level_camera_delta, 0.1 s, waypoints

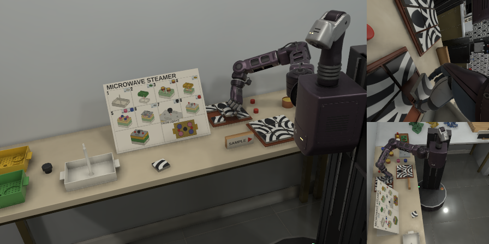R 155 801 1445, -53 85 3, 22 17 -96, 34, tips 13 7 105, 13 69 105, 6 38 52, -9 35 47, -18 35 43. Base. Camera 853, -4 50 86, 100 8 0

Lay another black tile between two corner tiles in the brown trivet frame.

R501510499500501500485t500512499i501488498m500500501r500499501l501499501
